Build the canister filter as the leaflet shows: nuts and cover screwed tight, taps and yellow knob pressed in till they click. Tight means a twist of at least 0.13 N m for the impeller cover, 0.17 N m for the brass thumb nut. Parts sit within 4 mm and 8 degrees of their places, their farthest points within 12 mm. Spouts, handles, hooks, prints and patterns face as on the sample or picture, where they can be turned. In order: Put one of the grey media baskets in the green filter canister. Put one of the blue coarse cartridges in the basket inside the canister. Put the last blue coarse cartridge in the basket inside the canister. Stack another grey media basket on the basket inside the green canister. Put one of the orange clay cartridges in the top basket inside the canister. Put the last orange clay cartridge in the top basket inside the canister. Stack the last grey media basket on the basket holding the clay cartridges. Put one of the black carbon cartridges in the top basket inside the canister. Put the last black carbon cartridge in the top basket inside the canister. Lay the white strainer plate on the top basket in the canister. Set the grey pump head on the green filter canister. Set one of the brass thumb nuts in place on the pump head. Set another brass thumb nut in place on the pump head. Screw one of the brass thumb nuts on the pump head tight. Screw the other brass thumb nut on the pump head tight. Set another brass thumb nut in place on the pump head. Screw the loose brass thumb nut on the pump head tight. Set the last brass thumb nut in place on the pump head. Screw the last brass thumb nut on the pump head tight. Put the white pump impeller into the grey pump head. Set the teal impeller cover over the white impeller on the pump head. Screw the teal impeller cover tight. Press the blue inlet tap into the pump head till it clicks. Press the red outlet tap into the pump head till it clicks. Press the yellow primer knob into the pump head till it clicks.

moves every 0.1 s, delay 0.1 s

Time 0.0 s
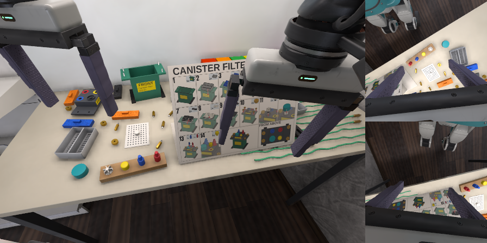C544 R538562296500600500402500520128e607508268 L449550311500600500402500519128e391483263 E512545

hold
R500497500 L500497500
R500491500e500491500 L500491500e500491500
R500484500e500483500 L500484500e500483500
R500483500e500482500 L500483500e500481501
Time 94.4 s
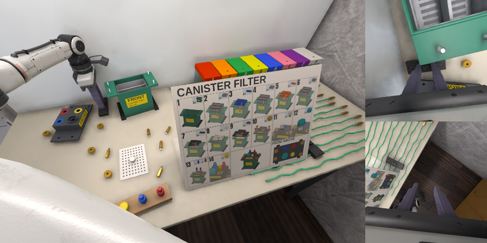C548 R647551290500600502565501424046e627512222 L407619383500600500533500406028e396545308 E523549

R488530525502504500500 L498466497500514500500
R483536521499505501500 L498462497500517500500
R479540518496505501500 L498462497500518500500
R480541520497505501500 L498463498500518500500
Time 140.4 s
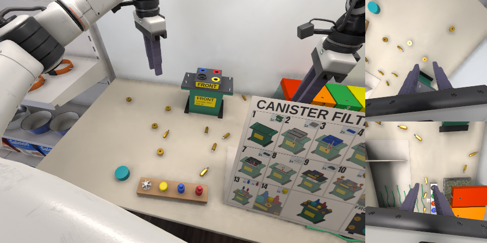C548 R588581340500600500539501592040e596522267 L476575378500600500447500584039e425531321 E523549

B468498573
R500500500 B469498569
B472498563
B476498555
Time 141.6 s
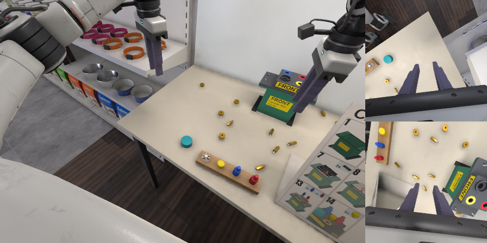C548 R588581339500600500539500592040e599522266 L476575378499600500447500585039e429530325 E523549

hold
hold
hold
R499501500
R492505500500498500500
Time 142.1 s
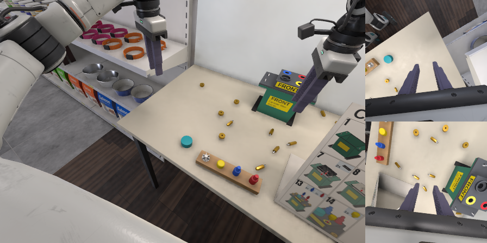C548 R588581340500600500539500592040e599522266 L476575378500600500446500584039e429530325 E523549

R483511501500495500500
R473518501500492500500
R466524501500489500500
R462527502500488500500
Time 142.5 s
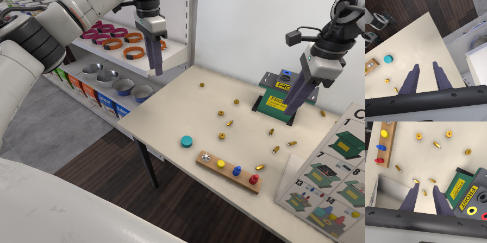C548 R577589340500600500528500596040e597526268 L476575378500600500446500584039e429530325 E523549

R461528502500488500500
R461529501500488500500
R461529501500488500500
R460528502500488500500
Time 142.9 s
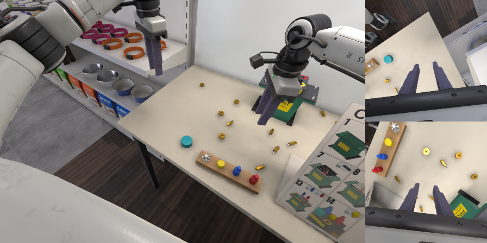C548 R562600340500600500512500599040e590532272 L476575378500600500446500584039e429530325 E523549

R461528502500488500500
R463527502500488500500
R467525501501490501500
R476519501501493501500
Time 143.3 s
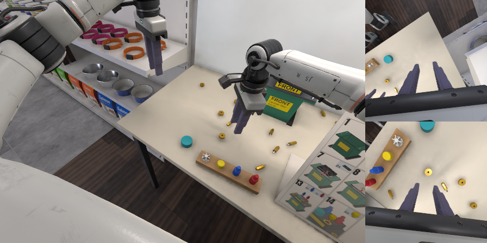C548 R545612341500600499493501600040e581538276 L476575378500600500446500584039e429530325 E523549

R485512501500495500500
R492505501
hold
hold
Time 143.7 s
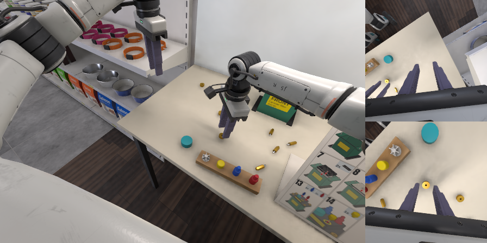C548 R539617341500600500487500599040e577540277 L476575378500600500447500584039e429530325 E523549

R501500500
hold
hold
R500506499
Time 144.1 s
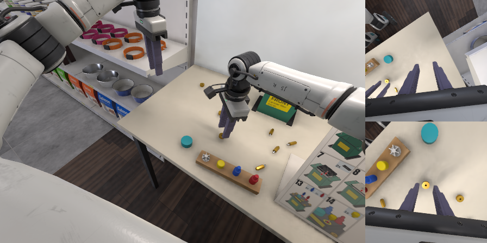C548 R539617341500600500488500599040e577540277 L476575378500600500446500584039e429530325 E523549

R501512499
R501515499
R500514500
R500511500
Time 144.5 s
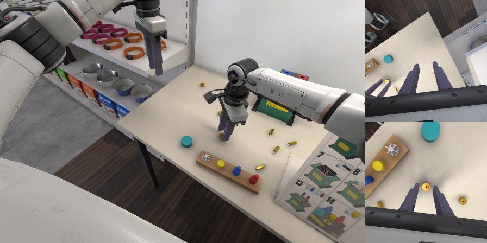C548 R540623341500600500488500599040e577543277 L476575378500600500446500584039e429530325 E523549

R500508500
R500505500
R500502500
hold
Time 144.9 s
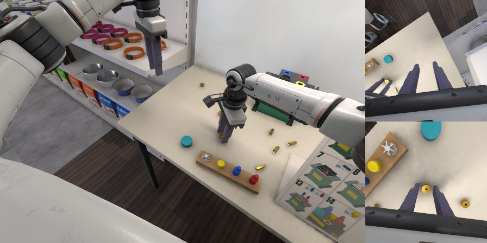C548 R540625341500600500488500599040e576544277 L476575378500600500446500584039e429530325 E523549

R500500500500499501460
hold
R500500500500500500500
hold
hold
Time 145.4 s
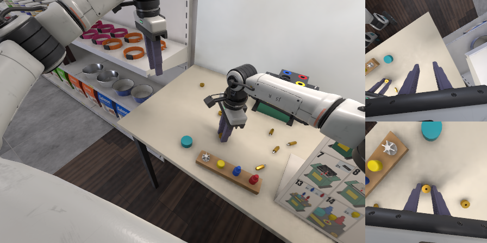C548 R540625341500600500487500599022e577545277 L476575378500600500446500584039e429530325 E523549

hold
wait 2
R500492500
R501484500
R503473499500498500500
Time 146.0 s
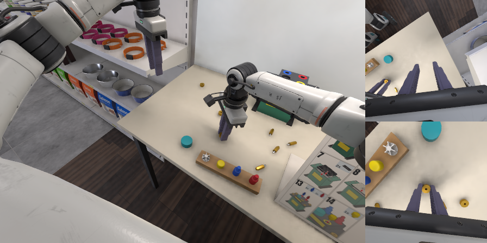C548 R540620341500600500487500599022e577543277 L476575378500600500446500584039e429530325 E523549

R504464498500496500500
R506457498500495500500
R508453498500494500500
R508452497499494500500
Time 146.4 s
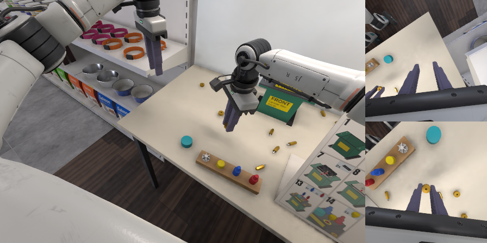C548 R542603340500600501479499598022e582533276 L476575378500600500446500584039e429530325 E523549

R508452497499495500500
R508452498500495500500
R509452497500494500500
R509452497499494500500
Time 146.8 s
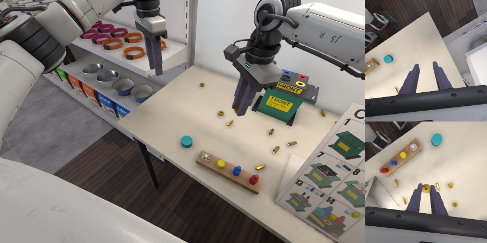C548 R546582339499600500471499596022e584523274 L476575378500600500446500584039e429530325 E523549

R508452499500495500500
R505453504503495501500
R503454509505495501500
R505457503502495500500
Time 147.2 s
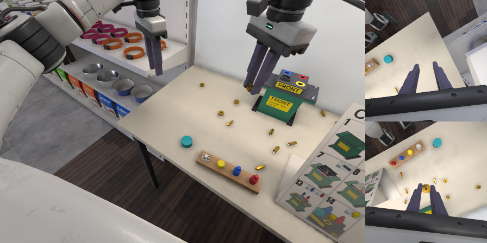C548 R549561340498600504463495593022e582512272 L476575378500600500446500584039e429530325 E523549

R507463495498495499500
R507473492497497498500
R506484492497498498500
R503493495498499499500
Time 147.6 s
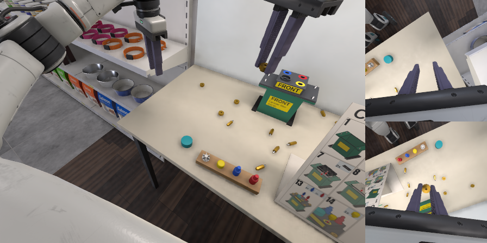C548 R552548338500600501458499591022e578506272 L476575378500600500446500584039e429530325 E523549

hold
R500500500
hold
B500500499
B502500493
B504500483
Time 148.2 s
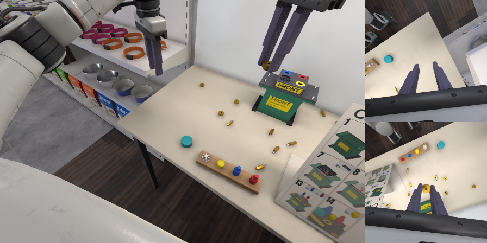C548 R552548337500600500458500591022e578506272 L476575378500600500446500584039e429530325 E523549

B507500470
R502500500 L502500500 B509500458
L502500500 B511499448
L502500500 B513499440
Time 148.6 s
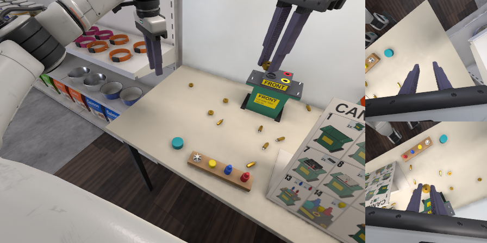C548 R552548337500600500458500591022e580506270 L476575378500600500447500584039e432530327 E523549

R501500499 B515499433
B516499428
R501500500 B516499426
L501499500 B516499425
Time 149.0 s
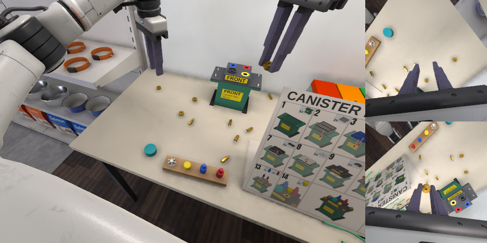C548 R552548337500600500458500591022e580506269 L477575378500600500446500584039e433530327 E523549

B516499427
B515499431
B514499437
B512499444
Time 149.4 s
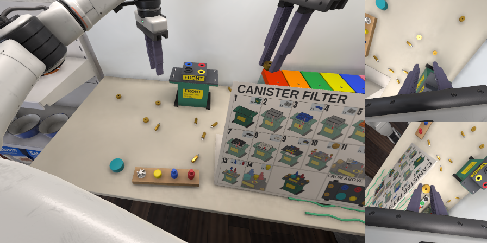C548 R552548337499600500458500591022e580506270 L477575378500600500446500584039e433530327 E523549

L499500500 B510500454
R499500500 B508500465
R498500500 L498500500 B506500476
R498500500 L498500499 B503500489
